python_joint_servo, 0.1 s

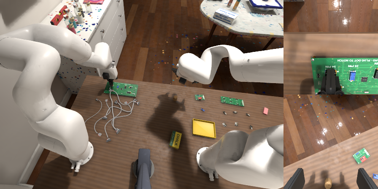R joints 59 -15 -36 147 -57 39 95, 470 -223 160, 44 -24 -87, -49 -87 0, 89. L joints 14 15 -4 130 2 36 4, 508 246 50, -3 0 -100, -9 -100 0, 0. Camera -90 4 796, 56 3 -83, 6 -100 0
right.servo_j([1.022, -0.261, -0.630, 2.570, -0.989, 0.678, 1.655])
right.gripper.move(0.089)
left.servo_j([0.252, 0.268, -0.066, 2.273, 0.038, 0.627, 0.065])
left.gripper.move(0.000)

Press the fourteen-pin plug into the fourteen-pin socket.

right.servo_j([1.022, -0.260, -0.630, 2.569, -0.988, 0.677, 1.655])
left.servo_j([0.249, 0.315, -0.063, 2.283, 0.043, 0.608, 0.060])
